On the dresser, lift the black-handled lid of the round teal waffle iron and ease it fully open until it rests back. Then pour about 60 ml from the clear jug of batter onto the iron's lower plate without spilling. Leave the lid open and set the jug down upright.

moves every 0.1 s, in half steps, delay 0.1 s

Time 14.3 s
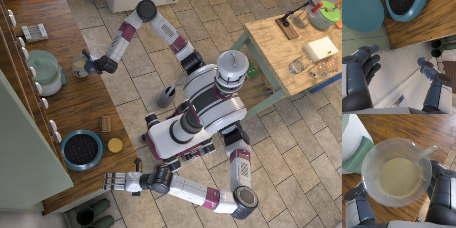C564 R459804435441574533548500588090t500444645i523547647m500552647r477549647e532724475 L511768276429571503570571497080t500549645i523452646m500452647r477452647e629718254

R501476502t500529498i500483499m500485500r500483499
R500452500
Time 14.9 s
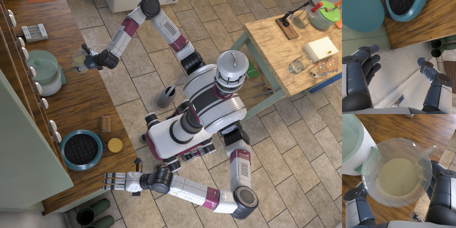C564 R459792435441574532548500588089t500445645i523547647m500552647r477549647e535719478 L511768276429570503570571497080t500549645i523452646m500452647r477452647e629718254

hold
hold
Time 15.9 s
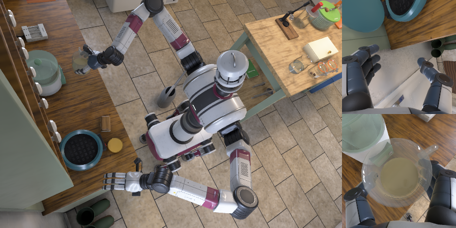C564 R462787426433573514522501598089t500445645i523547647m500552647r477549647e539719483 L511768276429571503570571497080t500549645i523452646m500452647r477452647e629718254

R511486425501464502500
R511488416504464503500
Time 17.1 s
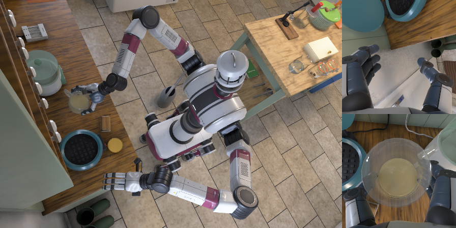C564 R465783367432571481452477585089t500445645i523547647m500552647r477549647e529709446 L511768276429571503570571497080t500549645i523452646m500452647r477452647e629717254

R495496425523474505500
R494494430525476504500
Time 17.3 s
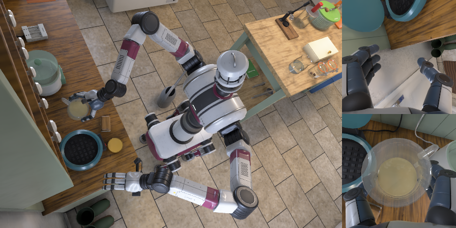C564 R465783359433572481445469577089t500445645i523547647m500552647r477549647e529708438 L511768276429571503570571497080t500549645i523452646m500452647r477452647e629717254

R495494437525476504500
R494496444526478506500
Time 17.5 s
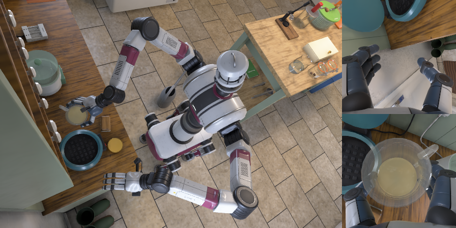C564 R464783352434573482439461569089t500445645i523547647m500552647r477549647e529708430 L511768276429571503570571497080t500549645i523452646m500452647r477452647e629717254

R493496449528478505500
R492498456530480504500
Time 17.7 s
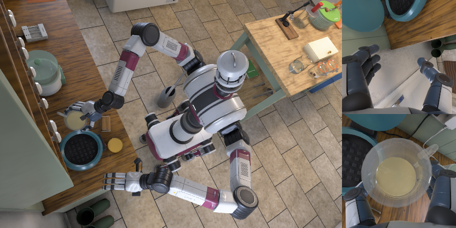C564 R463783348433573483436455562089t500445645i523547647m500552647r477549647e529708427 L511768276429571503570571497080t500549645i523452646m500452647r477452647e629717254

R491498464531482506500
R492498473531484506500
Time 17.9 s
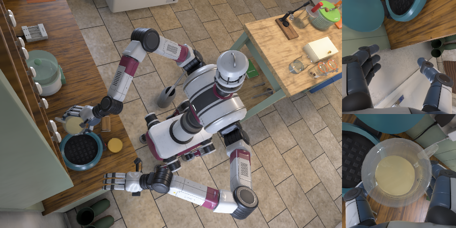C564 R462783343433573488432446549089t500445645i523547647m500552647r477549647e530710417 L511768276429571503571571497080t500549645i523452646m500452647r477452647e629717254

R491498480532488508500
R493498488531490510500
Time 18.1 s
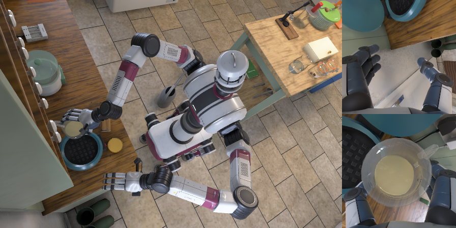C564 R461783340432573493431439539089t500445645i523547647m500552647r477549647e531711412 L511768276429571503571571497080t500549645i523452646m500452647r477452647e629717254

R498502492531492510500
R500502496530496513500
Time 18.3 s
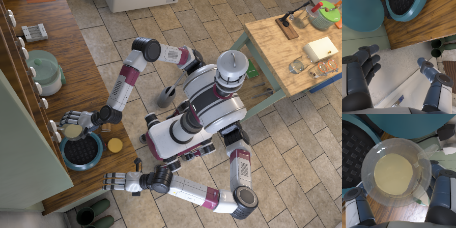C564 R461783340429571499432433529089t500445645i523547647m500552647r477549647e532712407 L511768276429571503571571497080t500549645i523452646m500452647r477452647e629717254

R501502497527500515500
R503502496524500514500
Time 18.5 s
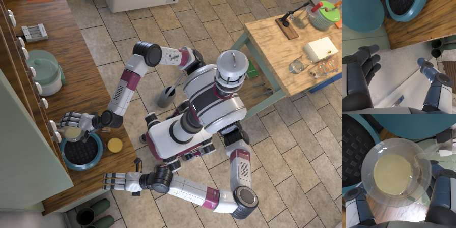C564 R461783339426567506436426522089t500444645i523547647m500552647r477549647e534713403 L511768276429571503571571497080t500549645i523452646m500452647r477452647e629717254

R503504496521500514500
R502504499518500513500
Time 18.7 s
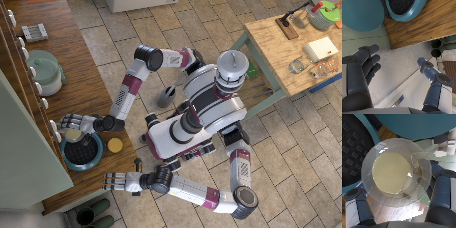C564 R461784339422562511439422516089t500444645i523547647m500552647r477548647e535714399 L511768276429571503570571497080t500549645i523452646m500452647r477452647e629717254

R504504498515500510500
R503502496513500507500
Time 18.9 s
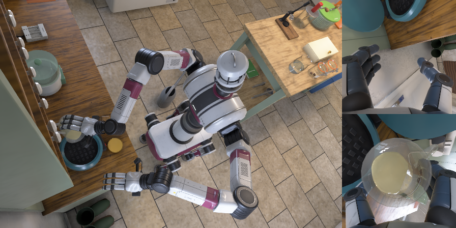C564 R461784339420559514442419511089t500444645i523547647m500552647r477548647e536714396 L511768276429571503571571497080t500549645i523452646m500452647r477452647e629718254

R502502499510502506500
R502500499506500503500
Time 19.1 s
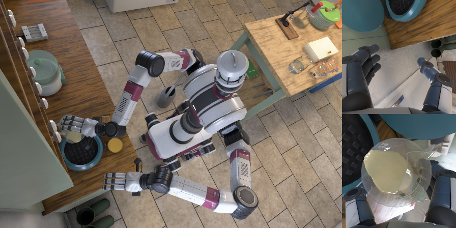C564 R461785339419556517444417508089t500444645i523547647m500552647r477548647e537716394 L511768276429571503570571497080t500549645i523452646m500452647r477452647e629718254

R502500499504500503500
hold
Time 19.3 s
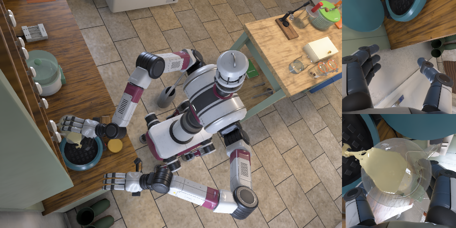C564 R461785339419556517445417507089t500444645i523547647m500552647r477548647e537716393 L511768276429571503570571497080t500549645i523452646m500452647r477452647e629718254

R502500499501500502500
R502500499503500501500
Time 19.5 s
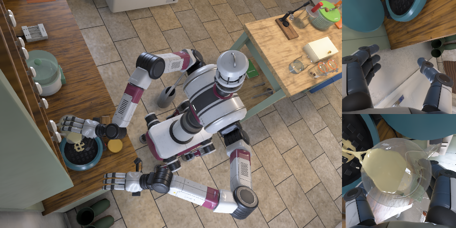C564 R461785339418555518445417507089t500444645i523547647m500552647r477548647e538716393 L511768276429571503570571497080t500549645i523452646m500452647r477452647e629718254

R502500499503500501500
R500500500503500501500
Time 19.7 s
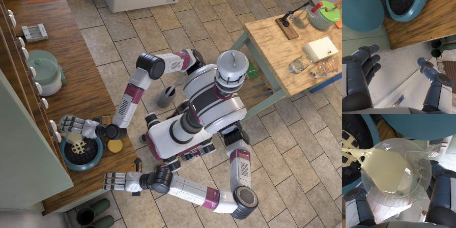C564 R461785339418555518445416506089t500444645i523547647m500552647r477548647e538716392 L511768276429571503570571497080t500549645i523452646m500452647r477452647e629718254

hold
R502500499501500502500
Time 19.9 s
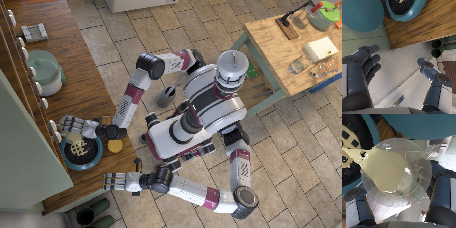C564 R461785339418554519446416505089t500444645i523547647m500552647r477548647e538716392 L511768276429571503570571497080t500549645i523452646m500452647r477452647e629718254

R502498499502500504500
R502498499504500503500
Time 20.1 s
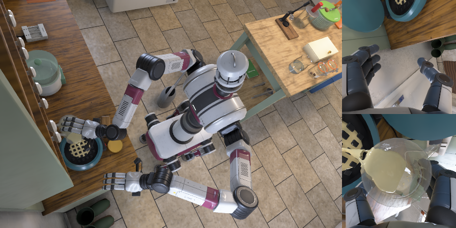C564 R461785338418554519446416505089t500444645i523547647m500552647r477548647e538717392 L511768276429571503570571497080t500549645i523452646m500452647r477452647e629718254

hold
R500500500503500501500
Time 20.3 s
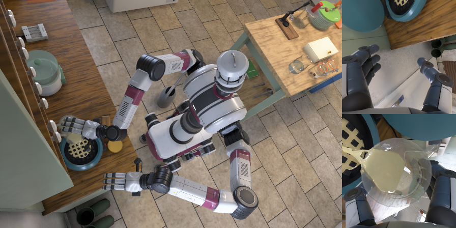C564 R461785338417553519447415504089t500444645i523547647m500552647r477548647e538717391 L511768276429571503570571497080t500549645i523452646m500452647r477452647e629718254

hold
R502500499501500502500
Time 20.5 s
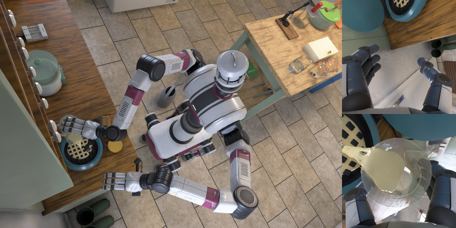C564 R461785338417552520447415503089t500444645i523547647m500552647r477548647e538717391 L511768276429571503570571497080t500549645i523452646m500452647r477452647e629718254

R502498499501500502500
R502498499504500503500
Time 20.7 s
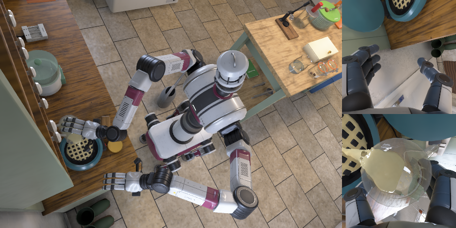C564 R461785338417552520448415503089t500444645i523547647m500552647r477548647e538717391 L511768276429571503570571497080t500549645i523452646m500452647r477452647e629718254

hold
R502500499
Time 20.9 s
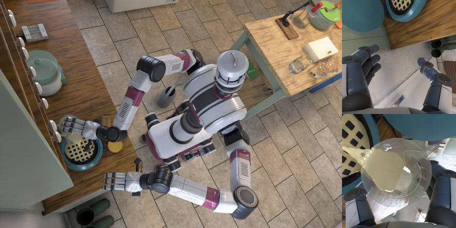C564 R461785338417551521448415502089t500444645i523547647m500552647r477548647e539717390 L511768276429571503570571497080t500549645i523452646m500452647r477452647e629718254

R502500499503500501500
hold
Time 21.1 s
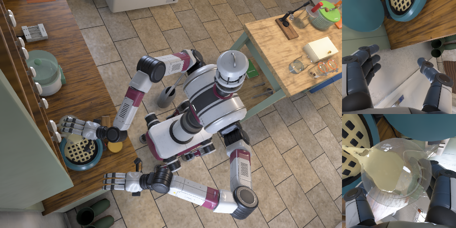C564 R461785338416551521448414501089t500444645i523547647m500552647r477548647e539718390 L511768276429571503570571497080t500549645i523452646m500452647r477452647e629718254

hold
R499496503497500499500
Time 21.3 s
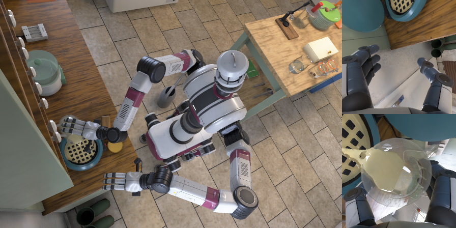C564 R461786338416551521448414501089t500444645i523547647m500552647r477548647e539718389 L511768276429571503570571497080t500549645i523452646m500452647r477452647e629718254

R499494503490500494500
R498490505481500490500
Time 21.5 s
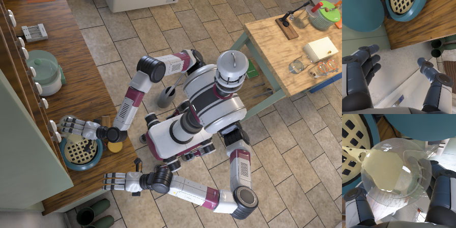C564 R461785338417553520447415503089t500444645i523547647m500552647r477548647e538717391 L511768276429571503570571497080t500549645i523452646m500452647r477452647e629718254

R497490506474500487500
R497490506473500483500
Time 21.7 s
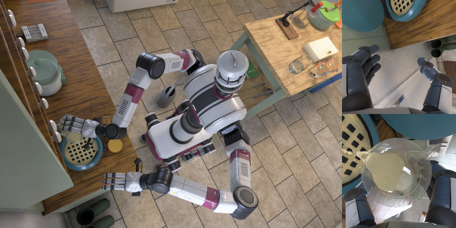C564 R461784339420558515443419511089t500444645i523547647m500552647r477548647e537715395 L511768276429570503570571497080t500549645i523452646m500452647r477452647e629718254

R497490504473500483500
R497490504476500486500
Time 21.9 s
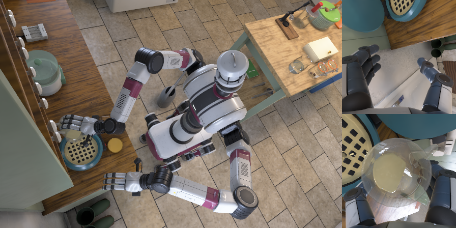C564 R461783339424564509438424519089t500444645i523547647m500552647r477548647e535713400 L511768276429571503570571497080t500549645i523452646m500452647r477452647e629718254

R499494503481500490500
R501496502490500494500
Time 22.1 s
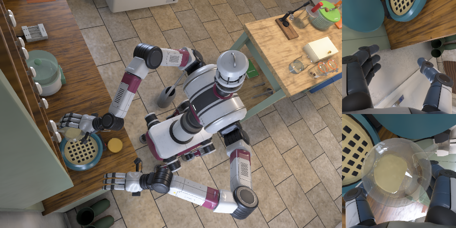C564 R460783340426567505435427523089t500444645i523547647m500552647r477548647e534713402 L511768276429571503570571497080t500549645i523452646m500452647r477452647e629718254

hold
hold
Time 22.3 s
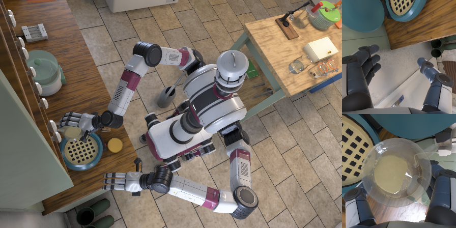C564 R461783340427569503434429525089t500444645i523547647m500552647r477548647e533712405 L511768276429571503570571497080t500549645i523452646m500452647r477452647e629718254

R500498500
hold
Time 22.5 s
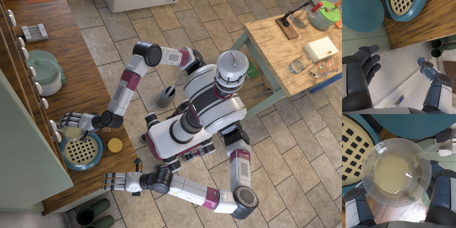C564 R461783340427569503434429525089t500444645i523547647m500552647r477548647e533712405 L511768276429571503570571497080t500549645i523452646m500452647r477452647e629718254

hold
hold
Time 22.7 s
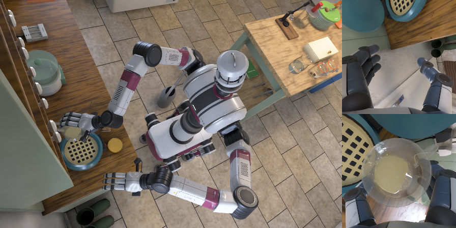C564 R460783340427569503434429525089t500444645i523547647m500552647r477548647e533712405 L511768276429571503570571497080t500549645i523452646m500452647r477452647e629718254

hold
R503498501491500496500
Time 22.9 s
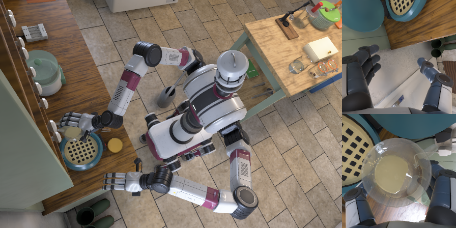C564 R460783340427569503434429525089t500444645i523547647m500552647r477548647e533712405 L511768276429571503570571497080t500549645i523452646m500452647r477452647e629718254

R504498503481502494500
R504496507476506493500
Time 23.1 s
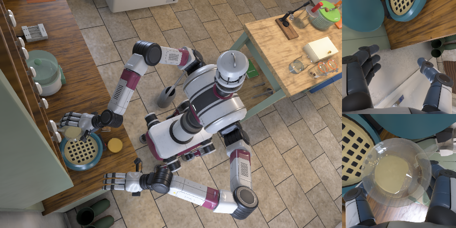C564 R461783340429570499433432530089t500444645i523547647m500552647r477548647e532712408 L511768276429571503570571497080t500549645i523452646m500452647r477452647e629718254

R506494511471508493500
R508496518468512492500
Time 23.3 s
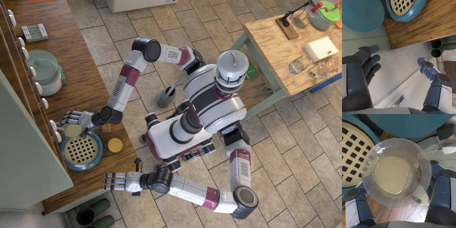C564 R461783340431572494432438539089t500444645i523547647m500552647r477548647e531711412 L511768276429571503570571497080t500549645i523452646m500452647r477452647e629718254

R510498526467514493500
R509498534468516495500
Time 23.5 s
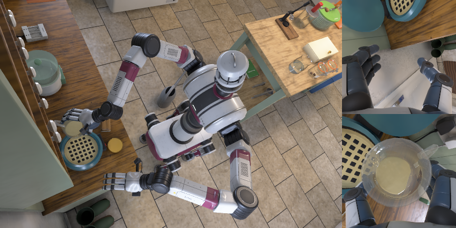C564 R462783343432573489433445549089t500444645i523547647m500552647r477548647e530710417 L511768276429571503570571497080t500549645i523452646m500452647r477452647e629718254

R509498541470518496500
R509500550470520496500
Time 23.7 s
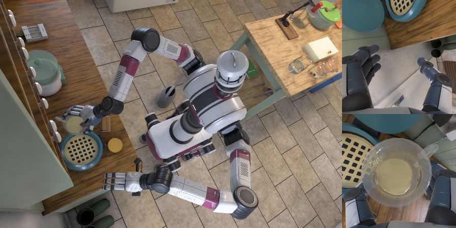C564 R463783347432572485436452560089t500444645i523547647m500552647r477548647e530708423 L511768276429571503570571497080t500549645i523452646m500452647r477452647e629718254

R508500557472522495500
R507502562472522495500
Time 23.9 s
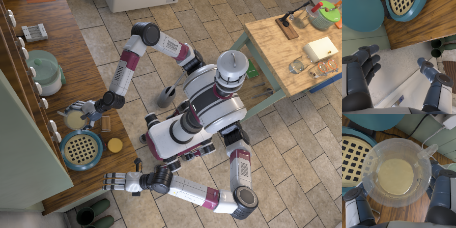C564 R464783353432571482440460569089t500444645i523547647m500552647r477548647e530707431 L511768276429571503570571497080t500549645i523452646m500452647r477452647e629718254

R507502567474524494500
R506504574476526493500
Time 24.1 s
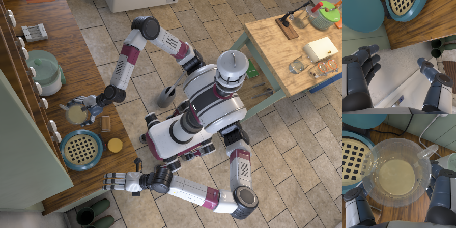C564 R465783360432571481445469578089t500444645i523547647m500552647r477548647e529707438 L511768276429571503570571497080t500549645i523452646m500452647r477452647e629718254

R505502579477526495500
R504504587479528495500
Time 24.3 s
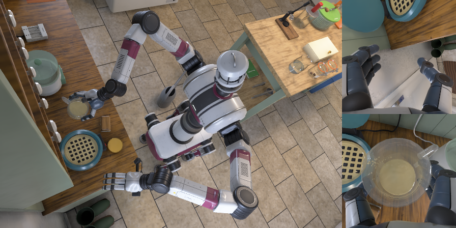C564 R465783368432571481453477585089t500444645i523547647m500552647r477548647e530708447 L511768276429571503570571497080t500549645i523452646m500452647r477452647e629718254

R501504593481530494500e509518586
R501506598483532493500e512520585
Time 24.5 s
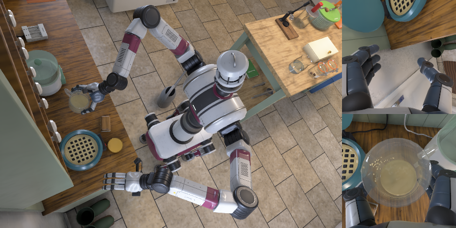C564 R465784378431571483462485591089t500444645i523547647m500552647r477548647e531710456 L511768276429570503570571497080t500549645i523452646m500452647r477452647e629718254

R498506601484532495500
R497506602486534496500
